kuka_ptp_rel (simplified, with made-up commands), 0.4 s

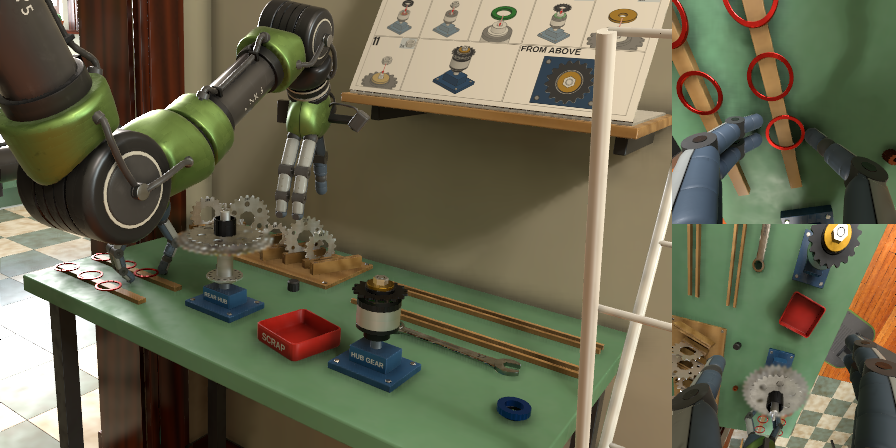R joints -23 21 99 10 -81 167, 584 12 200, 0 0 -100, -79 -61 0, 126, tips 0 -75 146, 12 74 147, -12 74 147. L joints 18 -8 102 14 -56 158, 462 324 9, 0 0 -100, 100 0 0, 46, tips 0 32 145, 12 -31 147, -12 -31 146. Torso joints 733. Base. Camera 50 -757 435, 58 76 -28, 80 -60 5

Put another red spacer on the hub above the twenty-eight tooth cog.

L: GRIP(33.3)
L: SET_thumb({thumb_x 0.0, thumb_y -3.5, thumb_z 0.1})
L: SET_index({index_x 0.0, index_y 3.3, index_z 0.0})
L: SET_middle({middle_x 0.0, middle_y 3.3, middle_z 0.1})
